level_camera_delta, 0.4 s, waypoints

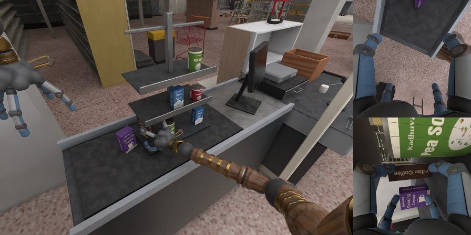R -153 698 725, -70 22 68, -38 70 -61, 122, tips 0 -71 179, 70 0 179, 0 70 179, -71 0 179. L -494 356 478, 0 100 0, 97 0 23, 195, tips 0 110 179, 110 0 179, 0 -110 179, -110 0 179. Camera 798, 0 63 78, 100 0 0

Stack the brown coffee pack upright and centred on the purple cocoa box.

R471499548509530509503t500499500i502500500m500502500r498500500 L499501500500500500500
